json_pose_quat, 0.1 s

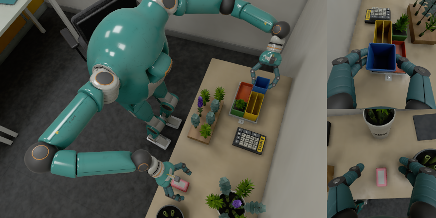R 461 -393 922, 59 6 -80, 9 -100 0, 80, tips 0 -49 145, 12 48 146, -12 48 146. L 574 173 904, 8 -71 -70, -99 -11 -1, 53, tips 0 35 145, 12 -35 147, -12 -35 147. Base. Camera 565 -467 1854, -32 31 -89, 86 48 -14
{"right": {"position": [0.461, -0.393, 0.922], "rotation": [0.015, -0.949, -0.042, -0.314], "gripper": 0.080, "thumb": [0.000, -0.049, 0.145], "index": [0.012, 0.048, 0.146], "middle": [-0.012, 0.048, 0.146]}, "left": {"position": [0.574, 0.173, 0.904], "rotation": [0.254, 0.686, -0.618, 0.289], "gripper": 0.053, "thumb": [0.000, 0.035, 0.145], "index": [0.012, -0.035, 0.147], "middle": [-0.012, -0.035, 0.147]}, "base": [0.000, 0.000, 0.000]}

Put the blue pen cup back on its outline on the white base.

{"right": {"position": [0.462, -0.393, 0.922]}, "left": {"position": [0.573, 0.172, 0.894], "gripper": 0.038, "thumb": [0.000, 0.021, 0.142], "index": [0.012, -0.023, 0.144], "middle": [-0.012, -0.023, 0.144]}}
